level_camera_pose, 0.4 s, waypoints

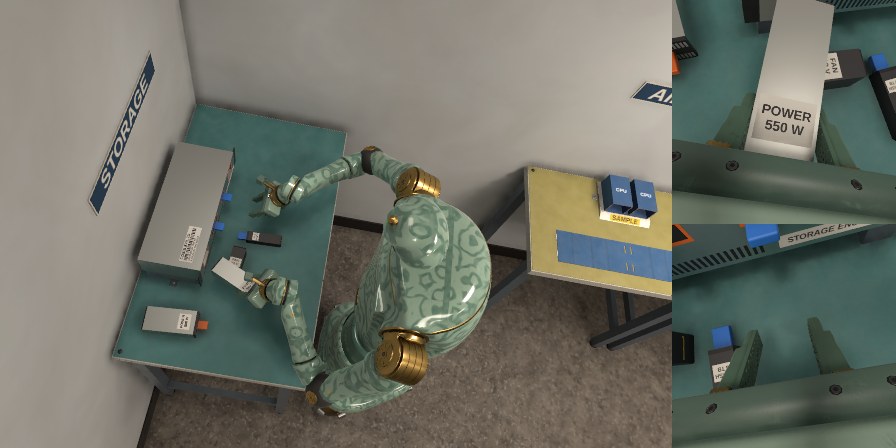R -71 1586 845, -61 79 9, 14 -1 99, 48. L -76 1559 556, -55 76 34, 53 1 85, 54. Base. Camera 1654, 11 89 45, 99 -13 0
R482896461439579509514499599048 L481890389445576534553501585054 B500500500

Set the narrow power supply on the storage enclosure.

R482896461439579509513499599048 L481888406435575509514500599044
